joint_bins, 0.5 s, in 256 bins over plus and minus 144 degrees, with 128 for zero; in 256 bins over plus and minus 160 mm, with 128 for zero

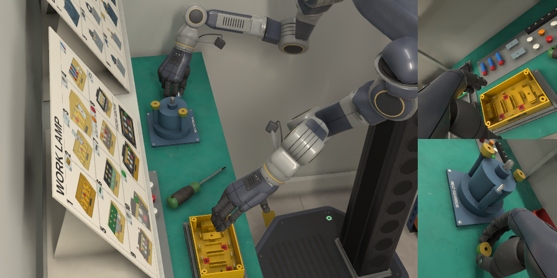R joints 85 30 -68 90 60 -81 -58, 431 -330 802, 0 0 -100, 72 69 0, 17, tips 15 30 124, 23 62 125, 6 63 125, -10 40 62, -21 40 56. L joints -49 39 76 125 -18 -100 -44, 426 247 939, 0 0 -100, -100 0 0, 96, tips 15 12 123, 21 -106 124, 4 -106 125, -13 -107 122, -28 -104 102. Torso joints 581. Base. Camera 794 1168 2146, -21 -68 -70, -96 27 3

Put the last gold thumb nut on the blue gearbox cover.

122 135 131 127 136 122 124 6 128 128 128 128 128 128 128 128 128 128 128 126 128 128 126 128 128 128 128 128 128 128 255 128 128 128 128 128 128 128 128 128 128 128 128 128 128 128 128 128 128 128
